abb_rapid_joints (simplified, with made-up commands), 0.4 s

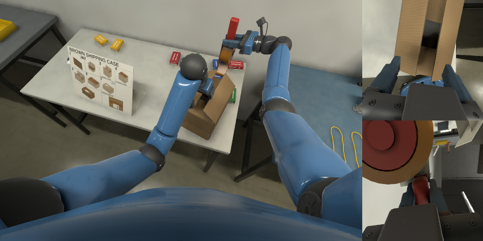R joints 17 49 49 75 -79 95, 785 -209 1162, 49 84 -22, -87 48 -11, 26. L joints -34 28 108 -1 -113 4, 532 -82 1108, 34 -21 -91, -50 -87 2, 80. Torso joints 747. Base. Head 0 61. Camera 100 1 1654, 48 0 -88, 0 -100 0
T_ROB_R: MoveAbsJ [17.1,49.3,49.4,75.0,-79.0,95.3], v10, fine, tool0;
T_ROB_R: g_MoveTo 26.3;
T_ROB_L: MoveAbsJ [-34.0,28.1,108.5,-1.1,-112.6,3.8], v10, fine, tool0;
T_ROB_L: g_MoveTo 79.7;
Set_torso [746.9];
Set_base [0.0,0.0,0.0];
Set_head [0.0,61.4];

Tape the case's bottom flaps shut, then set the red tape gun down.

T_ROB_R: MoveAbsJ [17.0,49.4,49.5,74.9,-78.9,95.2], v20, fine, tool0;
T_ROB_R: g_MoveTo 0.2;
T_ROB_L: MoveAbsJ [-33.9,28.1,108.4,-0.9,-112.5,3.8], v20, fine, tool0;
Set_base [-0.5,-0.3,0.0];
Set_head [0.1,61.3];
